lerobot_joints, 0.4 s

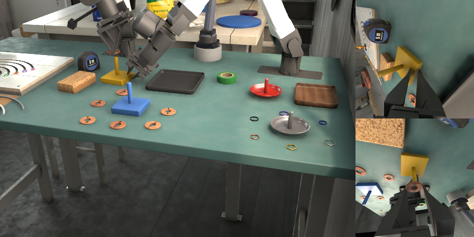R joints 17 -1 108 74 67 -94, 307 -198 986, -13 37 -92, -94 -34 0, 39. L joints 54 29 107 3 74 70, 286 -153 900, 15 -67 -73, -13 72 -69, 18. Camera 1268 434 1323, -81 -36 -46, -39 92 -3
{"right_j1.pos": 16.7, "right_j2.pos": -0.7, "right_j3.pos": 108.0, "right_j4.pos": 74.1, "right_j5.pos": 66.9, "right_j6.pos": -93.7, "right_grip.pos": 51, "left_j1.pos": 53.6, "left_j2.pos": 29.1, "left_j3.pos": 107.0, "left_j4.pos": 2.9, "left_j5.pos": 74.2, "left_j6.pos": 70.3, "left_grip.pos": 24}

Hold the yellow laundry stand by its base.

{"right_j1.pos": 17.3, "right_j2.pos": -2.0, "right_j3.pos": 111.6, "right_j4.pos": 71.4, "right_j5.pos": 66.9, "right_j6.pos": -92.9, "right_grip.pos": 49, "left_j1.pos": 53.6, "left_j2.pos": 29.1, "left_j3.pos": 107.0, "left_j4.pos": 2.9, "left_j5.pos": 74.2, "left_j6.pos": 70.4, "left_grip.pos": 24}
